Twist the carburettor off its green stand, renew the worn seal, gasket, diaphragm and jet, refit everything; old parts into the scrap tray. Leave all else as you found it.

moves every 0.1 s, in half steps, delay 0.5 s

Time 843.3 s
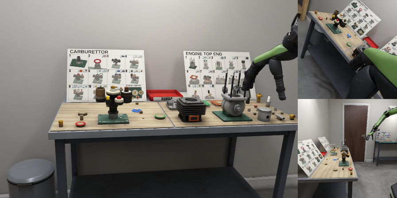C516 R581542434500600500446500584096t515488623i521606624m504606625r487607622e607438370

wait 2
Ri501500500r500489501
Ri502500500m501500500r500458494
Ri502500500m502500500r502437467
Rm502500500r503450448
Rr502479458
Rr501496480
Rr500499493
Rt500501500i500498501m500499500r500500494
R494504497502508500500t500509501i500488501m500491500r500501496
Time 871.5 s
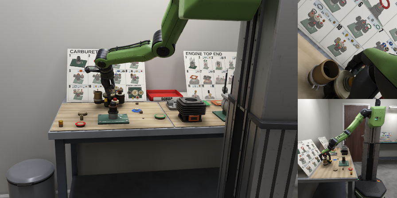C516 R453584574519598505483498599068t515505624i524588625m506588625r490540572e518518525

R499500499
hold
Rm500501501
Rt500498501i499503501m500495499
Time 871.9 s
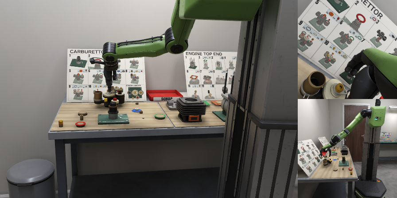C516 R454575574502599514484486598067t515506624i524588625m506588625r490540566e529514531

Rt500493501i497509501m499480491
Rt500487500i494514500m499461471
Rt500486498i493513498m500464456
Rt500490498m502479462
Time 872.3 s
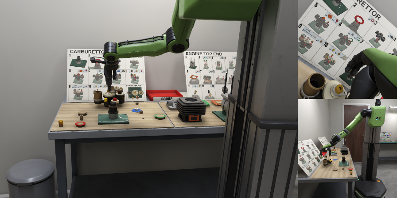C516 R454575574502599514484486598067t515506624i524588625m506588625r490540566e529514531

Rm501494479
Rm500499493
hold
R501500496500498500500t500503501i499496501m500500499
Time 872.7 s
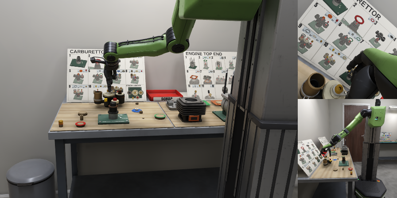C516 R454575574502599514484486598068t515493624i518603625m505549596r490540566e529514531

R506498473500492500500t500511501i499489501
R512494449500484500500t500511501i500488501
R518492430497478500500t500511500i500487495
R521494419497474500500t500509496i500488488
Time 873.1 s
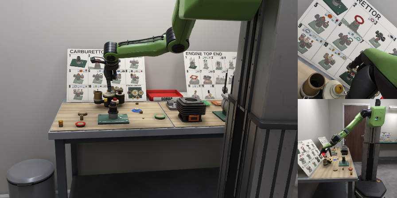C516 R454575574502599514484486598071t515488623i516605624m506544575r490540566e529514531

R521496413494470500500t500511489i500491489
R519500411493468499500t500510485i500496492
R518504416493462499500t500506493i500499499
R517506423496456499500t500503502i501493496m500500498r500500499
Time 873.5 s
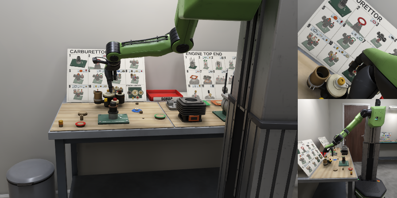C516 R456574564500599514473487595052t515500624i515591624m506544574r490540566e536514532

R516508427496450499500t500501497i500499497m500499500r499500500
R516512430497448500500t500504496i500498500m500500499r500500499
R515512437499452499500t500507495i500497502m500500498r500500497
R512510446499462499500t500498498i500501499m500500501r500500501
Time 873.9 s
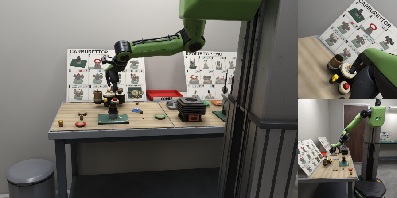C516 R461573543497600509446491584034t515513612i515581613m506544574r490540566e547512532

R507508469499478501500i500503498
Rm500500502r500500502
hold
R501502499
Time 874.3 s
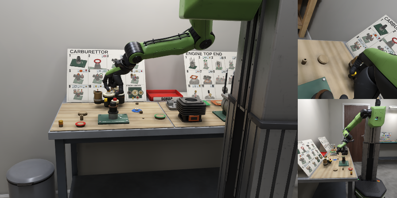C516 R464574531496600507422493562028t515517610i515577612m506544573r490540565e555510532

R501504499
R501522499500502497500
R500540497498502496500
R500542497497500497500
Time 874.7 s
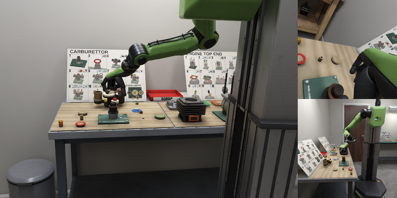C516 R464575527495600505416493554033t515513609i515580610m506543575r490540566e557510531

R500536500497500497500
R500530500
R500522500499500499500
R500510500
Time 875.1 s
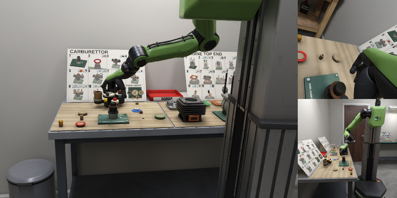C516 R465580526497600504416495555033t515513609i515580610m506543575r490540566e557514527

hold
hold
Rt501506498i501495498
hold
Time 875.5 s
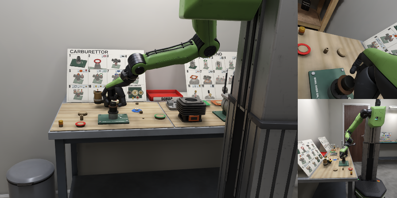C516 R465587526498600503416497555033t515513609i515580610m506543575r490540566e557518523

Ri501496498
Rt500503499i500496499
Rt500504500i500495500
Ri501495500
Ri501495500
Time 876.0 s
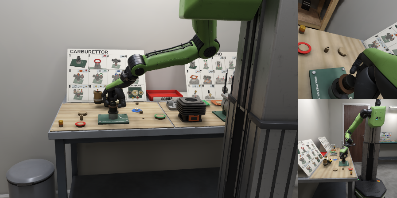C516 R465587526498600503416497555027t516518607i516576608m506543574r490540566e557518523

Ri500500499
Rt500497499i500499499
R501502499t501509497i502487495m500500498r500500498
Rt502521492i504477489m500500497r500500497
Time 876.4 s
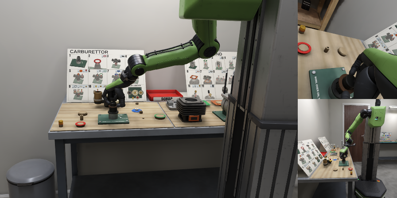C516 R465587526498600503416497555021t516522607i517572608m506543575r490540566e557518523

Rt503529487i506470482m500500497r500500497
Rm500500497r500500497
Rt504530485i506473484m500500497r500500497
Rm500500497r500500497
R499500499m500500497r500500497
R497502500i506472483m500500497r500501497
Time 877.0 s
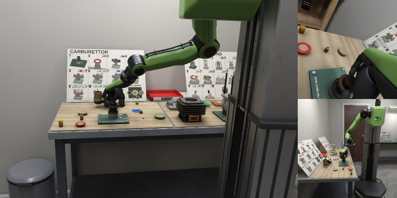C516 R465587526498600503416497555016t517524606i517567606m506543572r490540564e557518523

Ri506472482m500500497r500501497
Rm500500497
Rm500500497r500501498
Rm500501498
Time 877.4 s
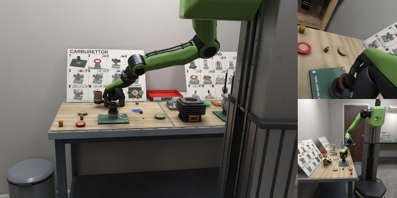C516 R465587526498600503416497555015t516525607i517568607m506544568r490540560e557518523

Rr500502499
Rm500501499
hold
hold
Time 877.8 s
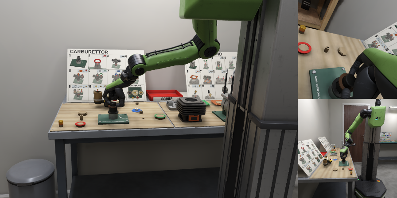C516 R465587526498600503416497555015t517526607i517568607m506544565r490541557e557518523

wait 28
Rt503522489i505477488
Rt501508497i501491497
Rt500499500i500501500
R499502501t500498500i500502500
R499502501t500496500i500504500
Rt500495500i500505500
Rt499491502i498512503m500499505r500498504
Ri498512504m500499506r500497506
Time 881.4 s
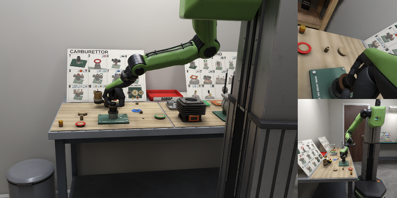C516 R465587526498600503416497555016t516525607i517568607m506545563r490543556e557518523

Ri498509503m500500506r500498507
Ri500501500m500500506r500499506
Ri500498499m500500505
R499500499i500497499m500500504
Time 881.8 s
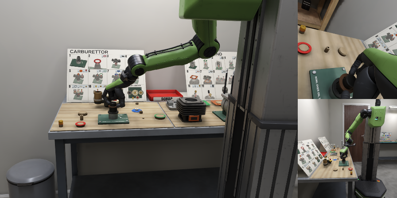C516 R465587526498600503416497555025t516519608i517574607m506544564r490543557e557518523

R499502499t501503498i501495498r500500501
Rt501505497i501494498r500500501
Rm500500501
Rt501505499i501495500
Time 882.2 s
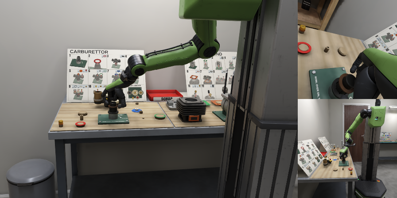C516 R465587526498600503416497555033t515514609i515581609m506544573r490540565e557518523

Rt501504500i501495500
Ri500495500
Rt500502500i499500500
hold
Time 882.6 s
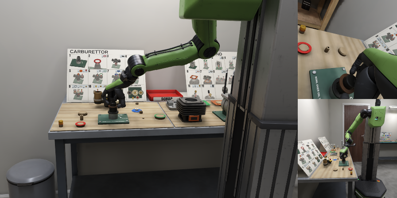C516 R465588526498600503416497555026t516518606i516575607m506544573r490540566e557518523

Rt500503500i500501500
hold
Rt500501500i500499500
Rt501510496i502488495m500500499r500500499
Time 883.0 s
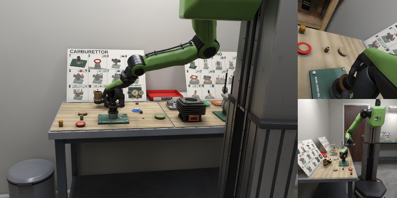C516 R465588526498600503416497555021t517523606i516573608m506544574r490540566e557518523

Rt502521491i504477489m500500497r500500497
Rt504530485i507470482
Rm500500497r500500497
Rm500500497r500500497
Rm500500497
Rm500500497r500500497
hold
Rm500500497r500501497
